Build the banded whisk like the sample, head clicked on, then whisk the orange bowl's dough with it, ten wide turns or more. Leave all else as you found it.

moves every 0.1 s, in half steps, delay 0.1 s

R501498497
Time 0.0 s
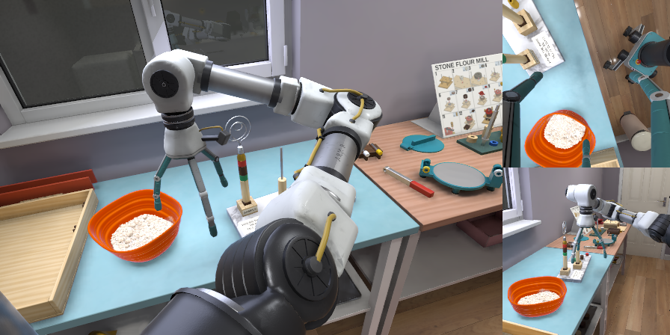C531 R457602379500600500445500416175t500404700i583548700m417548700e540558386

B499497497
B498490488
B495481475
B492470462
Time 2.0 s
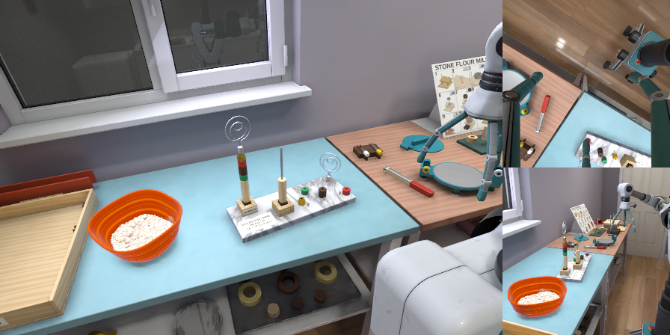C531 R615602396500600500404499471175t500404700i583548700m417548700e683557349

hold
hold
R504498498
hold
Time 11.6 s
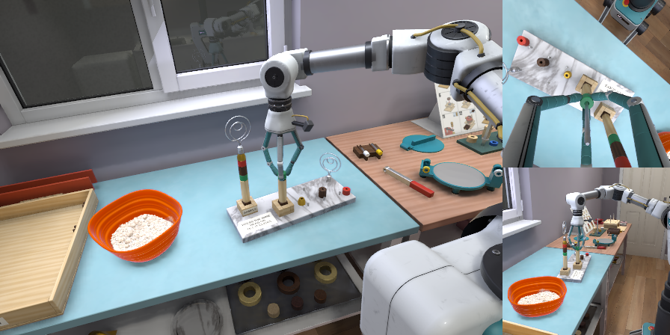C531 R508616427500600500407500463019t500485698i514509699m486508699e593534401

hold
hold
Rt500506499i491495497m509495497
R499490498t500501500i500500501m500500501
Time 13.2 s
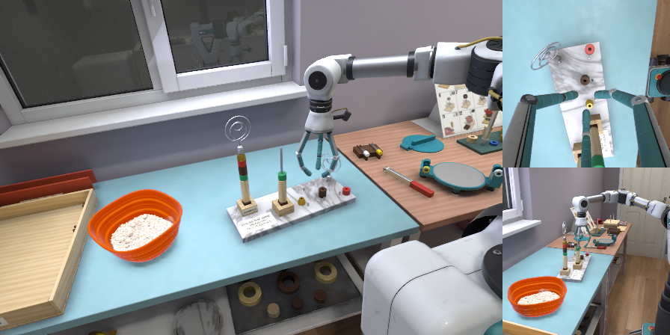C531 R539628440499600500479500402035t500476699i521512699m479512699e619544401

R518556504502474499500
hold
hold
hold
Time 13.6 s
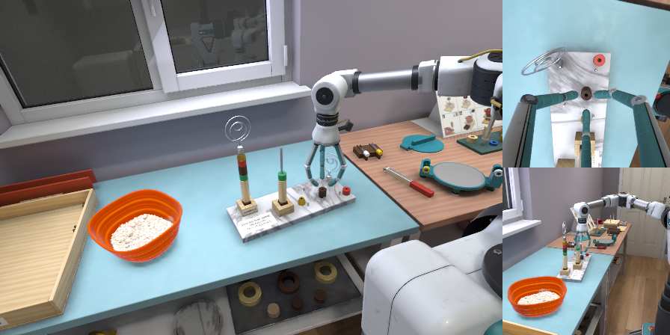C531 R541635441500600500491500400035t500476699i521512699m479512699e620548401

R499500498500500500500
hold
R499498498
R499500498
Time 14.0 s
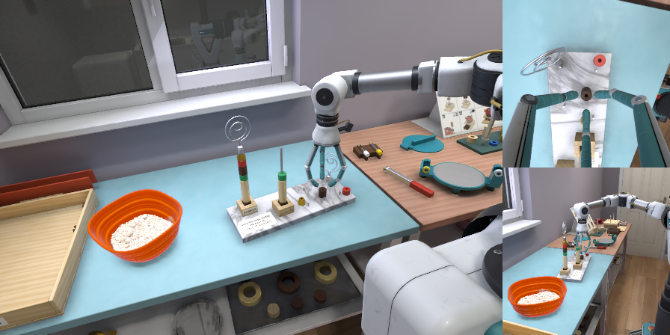C531 R542635441500600500491500400035t500476699i521512699m479512699e620548401

R498520496
R498542496
R498556496
R499554498
R499536498
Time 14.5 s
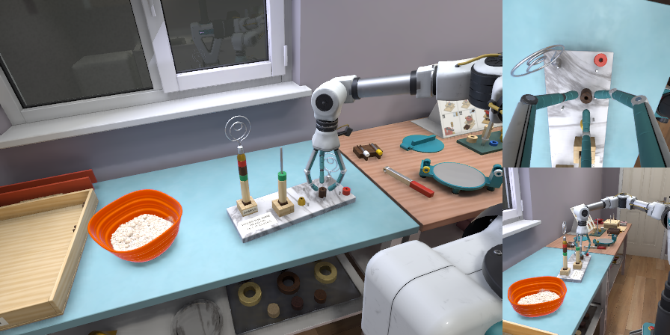C531 R541641441500600500491500400035t500476699i521512699m479512699e620552402

hold
hold
hold
hold
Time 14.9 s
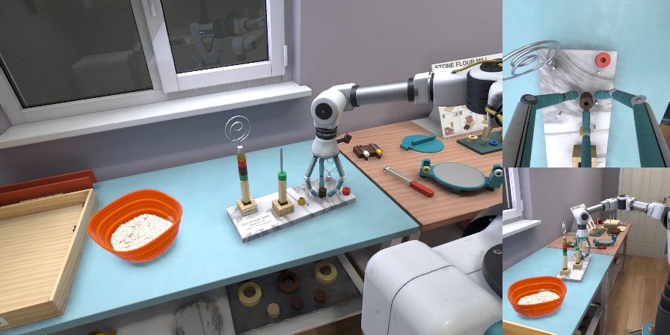C531 R541645441500600500491500400035t500476699i521512699m479512699e620553402

Rt500502500i498499500m502499500
Rt500508500i493496500m507496500
Rt500501500i498499500m502499500
Rt500505499i492495498m508495498
Rt500503500i497498500m503498500
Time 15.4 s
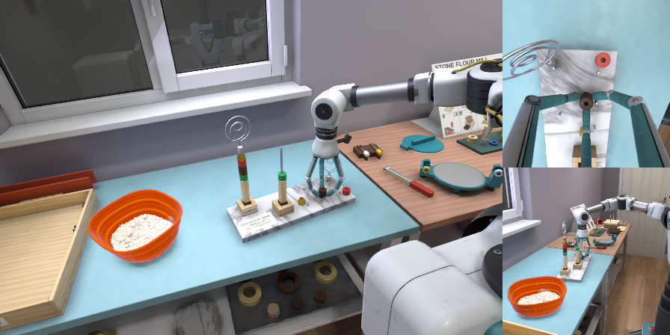C531 R541645441500600500491500400025t500480699i516509699m484509699e620553402

hold
Rt500501500i498499500m502499500
Rt500506497i490495496m510495496
Rt500511495i484491493m516491493
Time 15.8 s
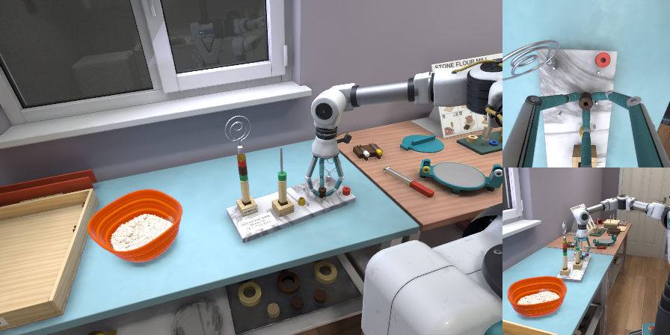C531 R541645441500600500491500400021t500482699i514508699m486508699e620553402

Rt500512496i484491493m516491493
R496490497t500511497
R495458498i485491494
R488418502
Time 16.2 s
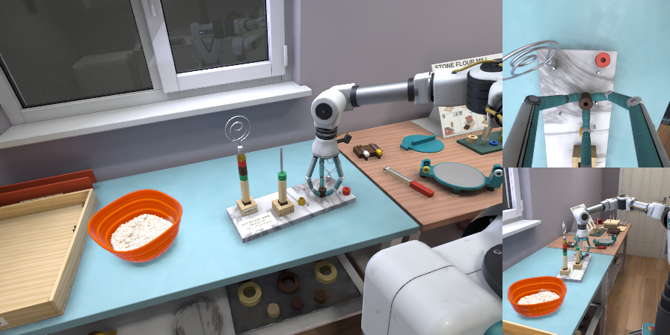C531 R541644441500600500491500400019t500483698i513508698m486508698e620552402

R465380508e472448499
R440362515e445440503
R416354521
R401354520
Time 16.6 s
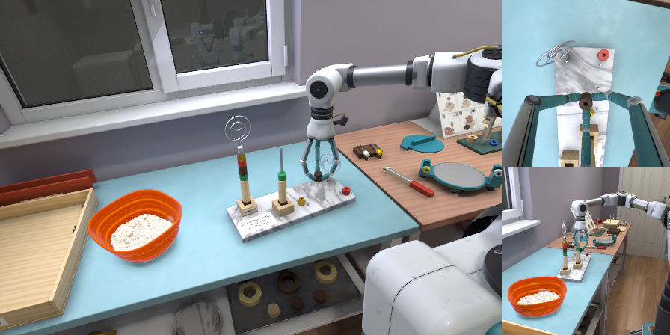C531 R532622444500600500491500400019t500483698i513508698m486508698e613544402

R398354506
R401354486
R410354461
R421356436
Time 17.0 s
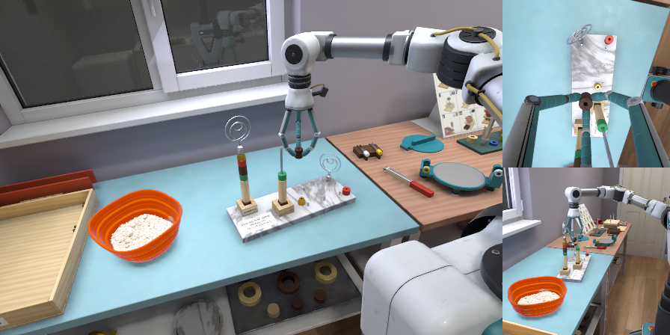C531 R519602443500600500491500400019t500483698i513508698m486508698e598534401

R432366419
R444384415
R458428427
R471472447
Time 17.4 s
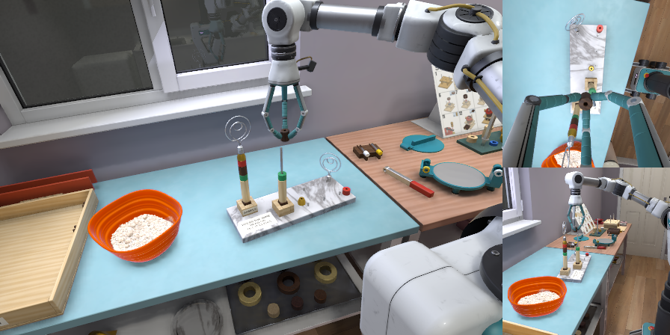C531 R510584430500600501491501400019t500483698i513508698m486508698e592525398

R483498468
R491504484
hold
hold
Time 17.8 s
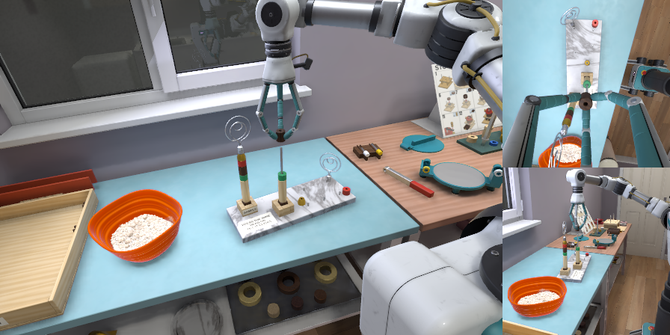C531 R508584427500600500491500400019t500483698i513508698m486508698e591524397

hold
hold
R501510497e501502502
R500522496
R500532496
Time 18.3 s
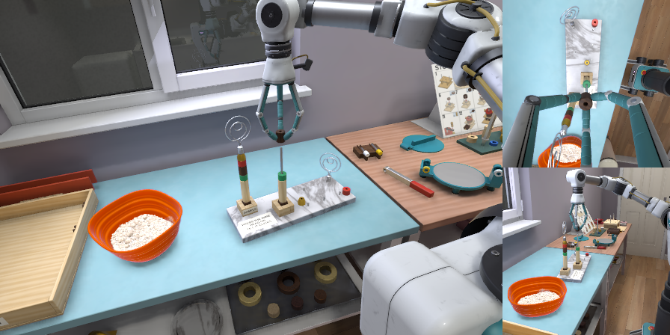C531 R508585427500600500491500400019t500483698i513508698m486508698e592524397

R500538496
R501550497
R499562498
R498572496
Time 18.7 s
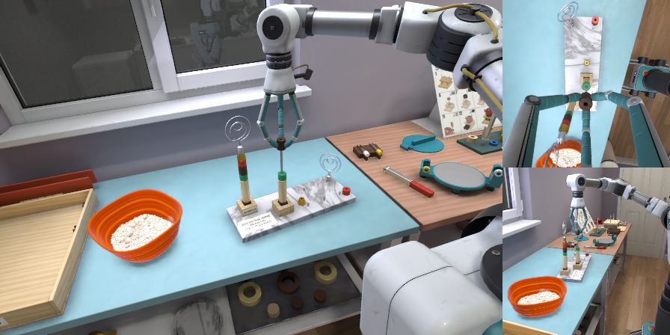C531 R508594427500600500491500400019t500483698i513508698m486508698e593527399

R498576496
R498578496
R498574496
R499558498
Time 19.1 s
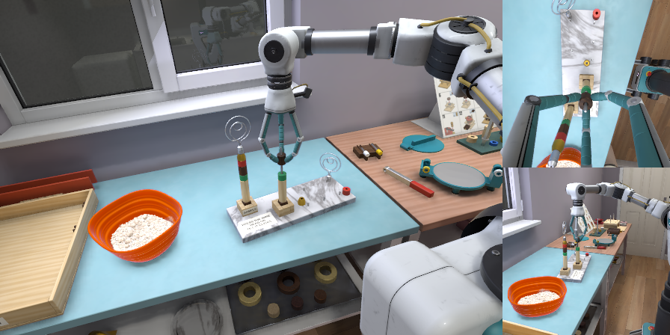C531 R508605427500600500491500400019t500483698i513508698m486508698e594533401

R499540498
hold
R500508496
hold
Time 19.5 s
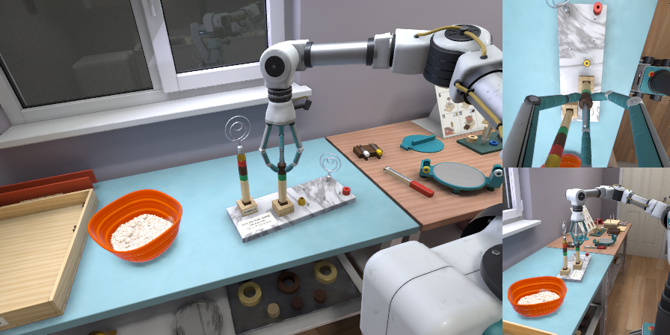C531 R508610427500600500491500400019t500483698i513508698m486508698e594535402

hold
hold
Rt500508498i488493496m512494496
R499490498t500503500i496498499m504498499
R499458498500496500500t500499500i501500500m499500500
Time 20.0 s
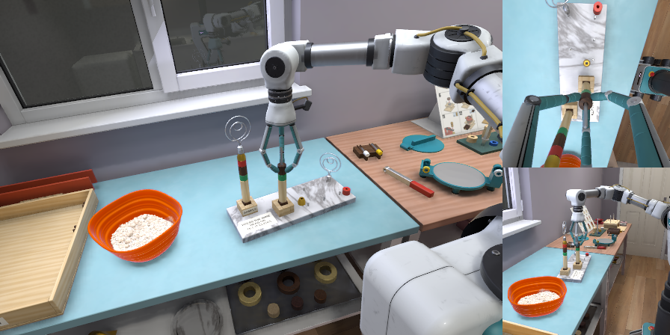C531 R508610426500600500491500400020t500483699i514508699m486508699e594535402

R504424495500490500500t500499500i501501500m499501500
R534410488500480500500t500498500i501501500m499501500
R573420478500470500500t500498500i502501500m498501500e570464482
R614464474500462500500t500497500i503501500m497501500e610490485
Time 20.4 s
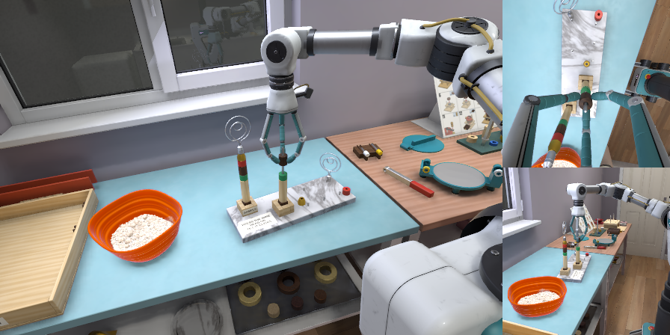C531 R512599426499600500499500400026t500480699i515509699m482511700e598531400

R639512474500458500500m500500499e634512483
R648550487499456498500i503502500m498501500
R649570505499456498500t500498500i503502500m498502500
R640574535499454498500m498502500
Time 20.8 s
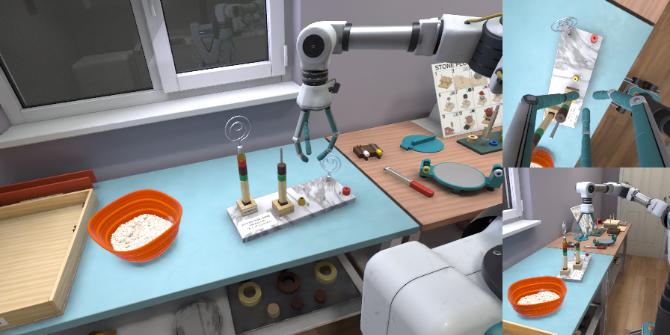C531 R534603424499600500522500402031t500478699i519511699m481511699e620534398

R632574557500454500500
R620580577500454500500t500499501m499500501
R608590584499458498500
R585604572501464497500e537556496
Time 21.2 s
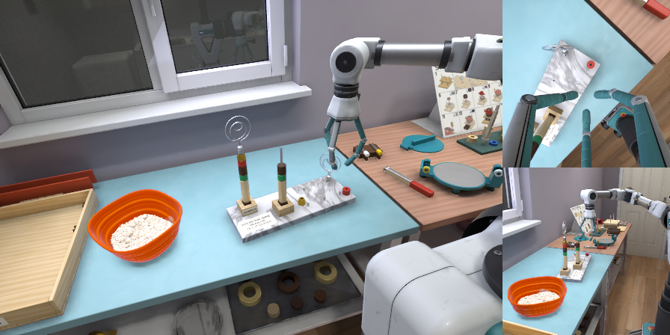C531 R554616435499600499545500411035t500476700i520512699m479512700e634543395

R559614552502472499500e526550497
R532608528502482499500e513546502
R513590511502488499500
R504560503
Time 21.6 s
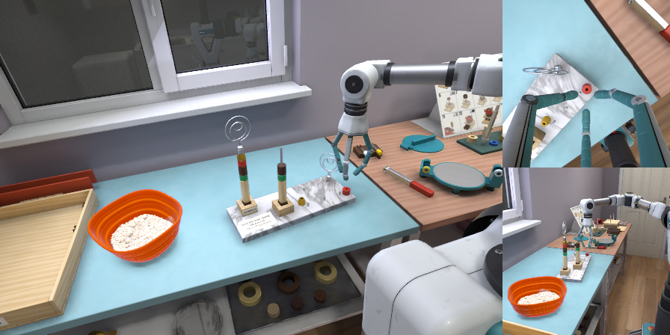C531 R561633442500600499556499417035t500476700i521512699m479512700e636550395

hold
hold
hold
hold
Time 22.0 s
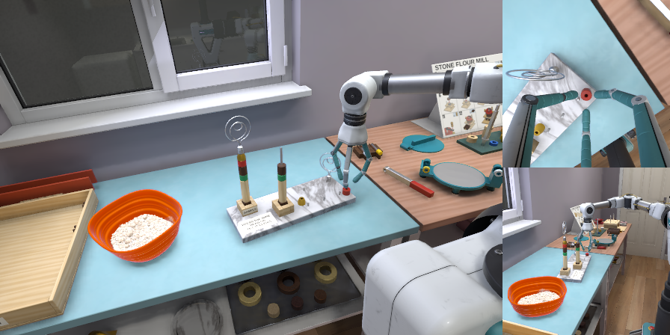C531 R561637442500600500557500418035t500476700i521512699m479512700e636552396

R498520496
R497542495
R497556495
R498554496
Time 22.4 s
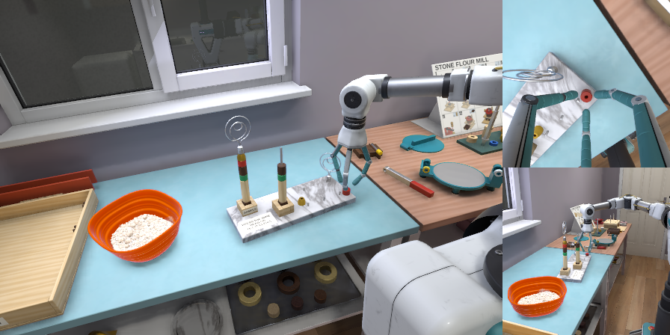C531 R561642442500600500557500418035t500476700i520512699m479512700e636554396

R499536498
hold
hold
hold
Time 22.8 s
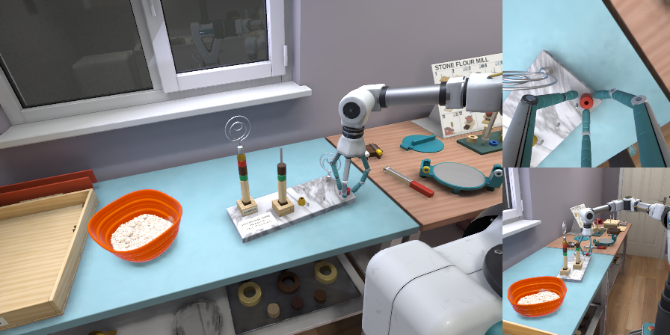C531 R561647442500600500557500418035t500476700i520512699m479512700e636556396

hold
Rt500503500i498499501m503498500
Rt500509500i494496501m505497500
Rt500506500i492495500m505497500
Rt500506500i495497500m505497500
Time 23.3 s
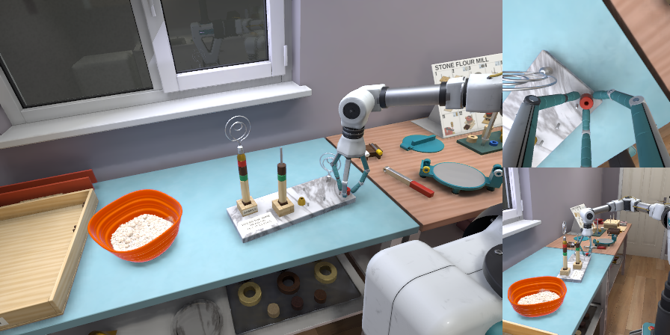C531 R561647442500600500557500418023t500482700i516509700m483509700e636557396

Rt500502499i498499499m502499499
Rt500507498i493496497m508496497
Rt500510496i487492495m513493495
hold
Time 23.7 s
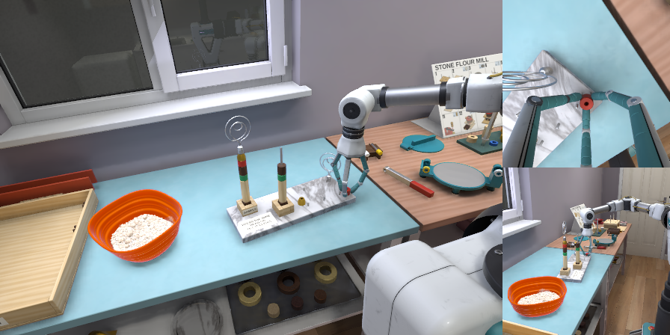C531 R561647442500600500557500418020t500484699i515508699m485509699e636557396

R498490496
R498456496i487493495
R495412496t500508498
R480370493e494448497
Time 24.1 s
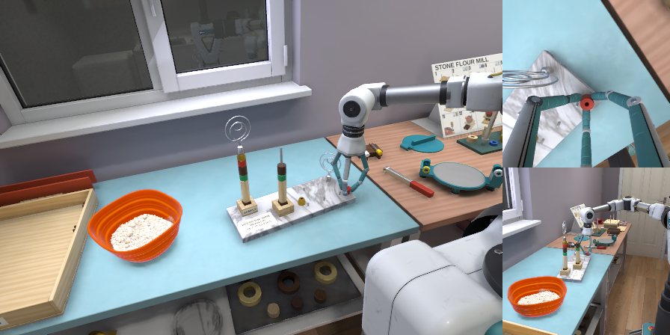C531 R561642442500600500557500418020t500485699i514508699m485509699e636555396

R458348487e476436502
R427346479e453434510
R397354470e429432516
R375368464
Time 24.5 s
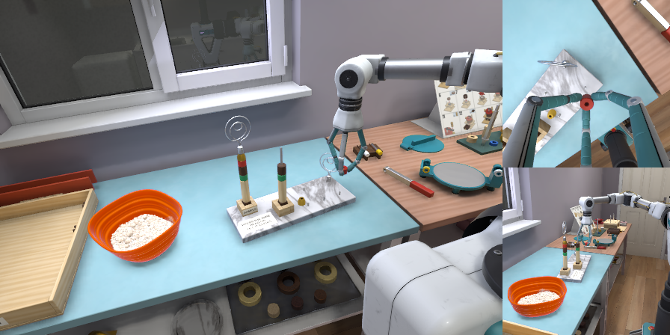C531 R552619440500600500557500418020t500485699i514508699m485509699e631544397

R361380460
R354388459
R351394457
R355398457
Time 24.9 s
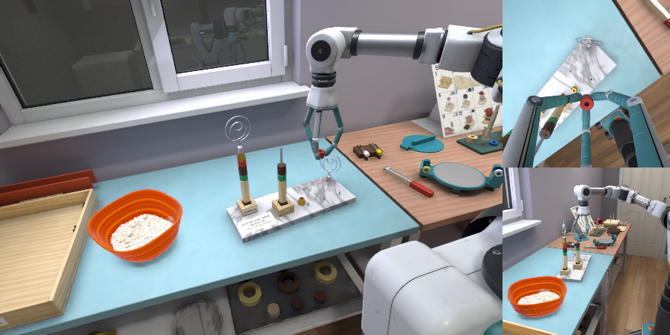C531 R528599433500600500557500418020t500485699i514508699m485509699e613535400

R363406459
R385420465
R409436472
R442460482
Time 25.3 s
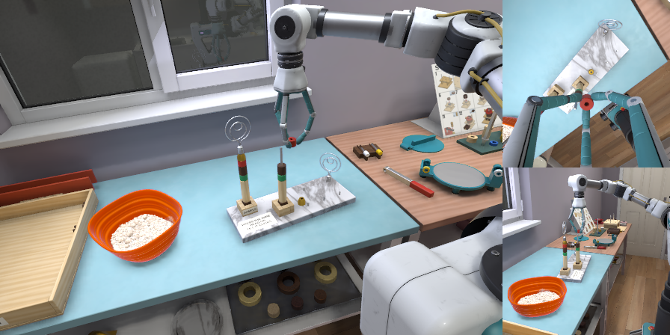C531 R512588428500600500557500418020t500485699i514508699m485509699e595528399

R469478490
hold
R496496497501500502500
hold
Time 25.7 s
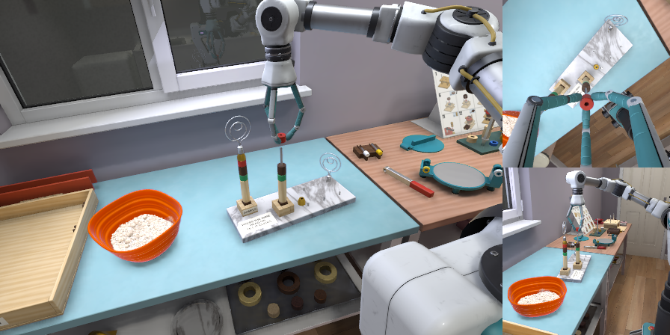C531 R508586427500600500557500418020t500485699i514508699m485509699e591527399

Rm513494495
R498500496
R499510498
R499522498
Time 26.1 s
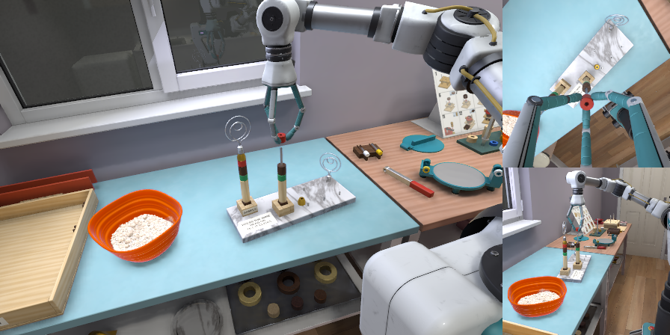C531 R508586427500600500557500418020t500485699i515508699m485509699e592528399

R499532498e503512505
R499538498
R499546498
R498556496
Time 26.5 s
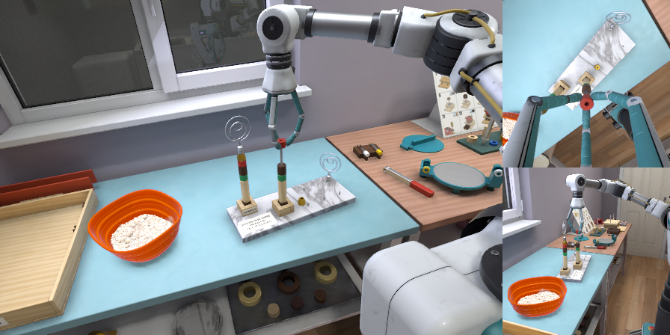C531 R508592427500600500557500418020t500485699i515508699m485509699e592529400

R498564496
R498566496
R498554496
R499536498
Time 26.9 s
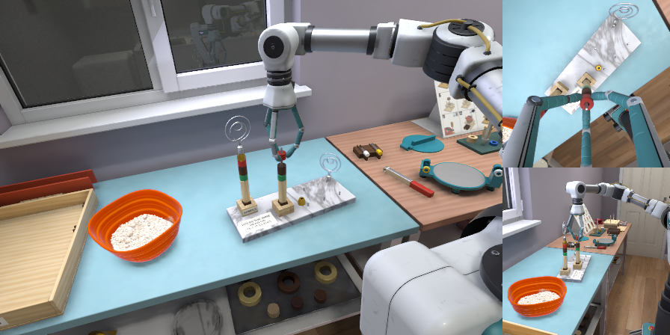C531 R508603427500600500557500418020t500485699i515508699m485509699e593534401

R499518498
hold
hold
Ri487494496
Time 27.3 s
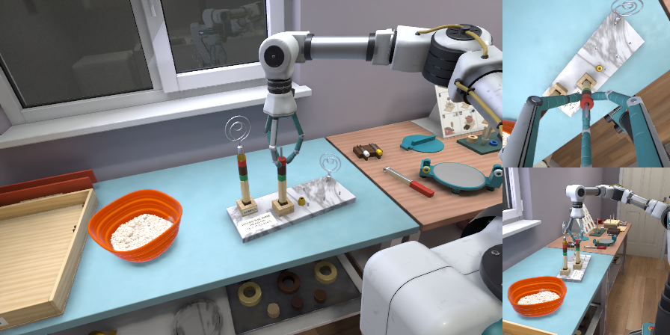C531 R508605427500600500557500418020t500485699i515508699m485509699e594535402

hold
hold
Rt500504499i493497498m506497498
R499490498t500499500i500499500m500500501
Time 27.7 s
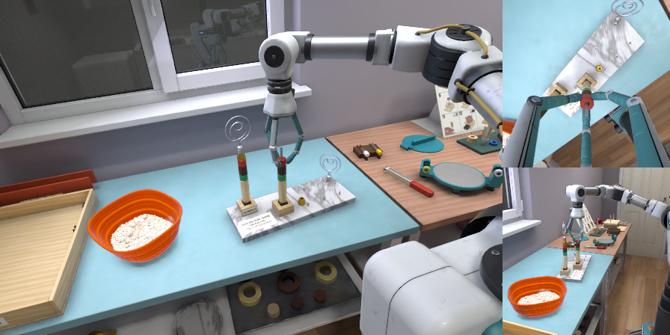C531 R508605427500600500557500418021t500485699i515509700m485509699e594535402

R499454498i501500500m499500500
R498412496t500498500i501501500m499501500
R498366496t500498500i502501500m499501499
R503354496500496500500t500497500i502501500m498501500
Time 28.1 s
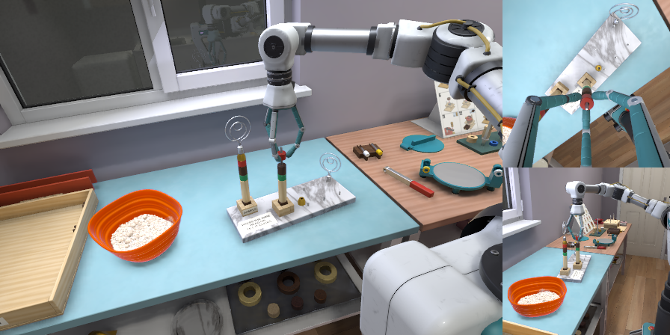C531 R508595427500600500557500418025t500482699i516509700m483510699e593531400

R518422504500490500500t500494500i505503500m496502500
R541516512500482500500e536508503
R556602519499480498500e560550517
R561646523500478500500e567572522
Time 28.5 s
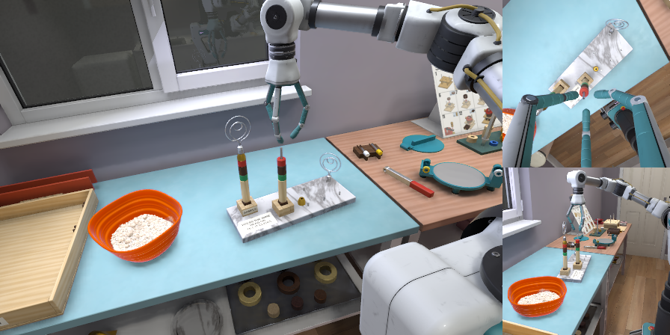C531 R512590429500600500563500422035t500476699i521512700m479512700e596529399

R557666521500480500500e563584522
R551672518500482500500e554582518
R541668512500486500500e541582516
R529660507500488500500
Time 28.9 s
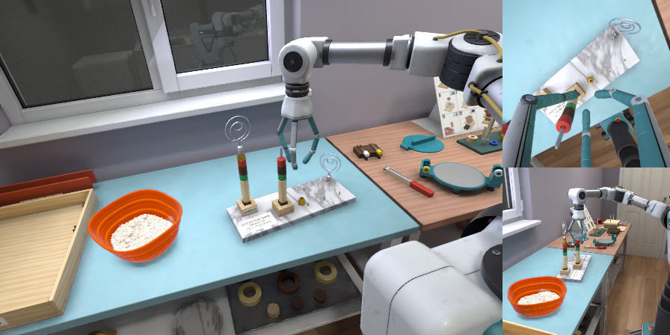C531 R521616433500600500570500429035t500476699i521512700m479512700e605541403

R517638502
R509610500
R503568496
R501534497
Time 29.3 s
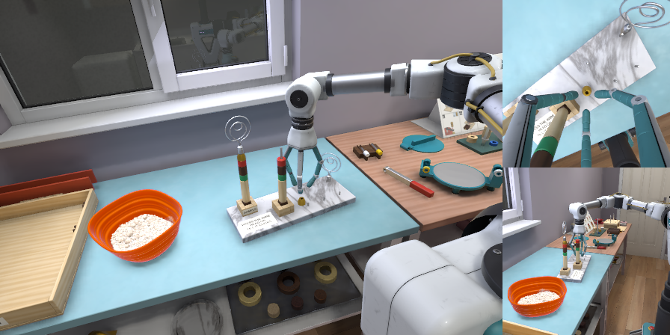C531 R523636433500600499573500431035t500476699i521512700m479512700e607551404

hold
hold
hold
hold
R498520496
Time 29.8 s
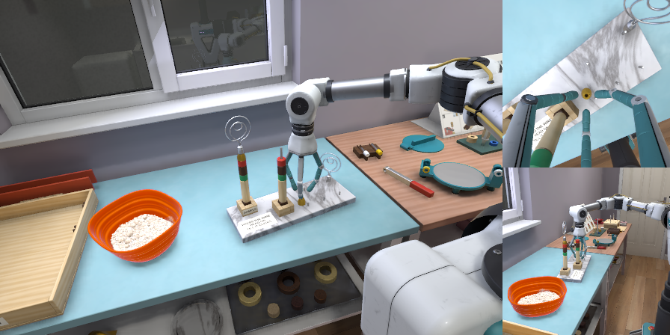C531 R523637433500600500573500431035t500476699i521512700m479512700e607552404

R497542495
R499558494
R498554496
R498536496
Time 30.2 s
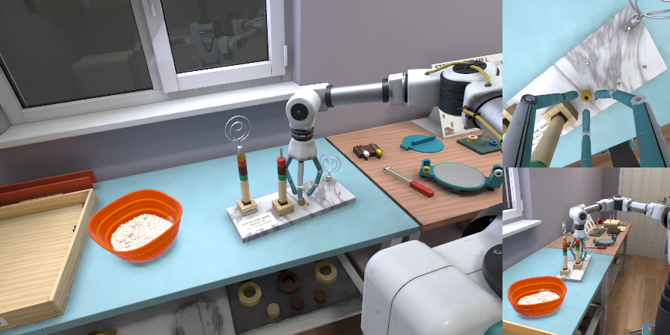C531 R523645433500600499572500431035t500476699i521512700m479512700e606555405

hold
hold
hold
hold
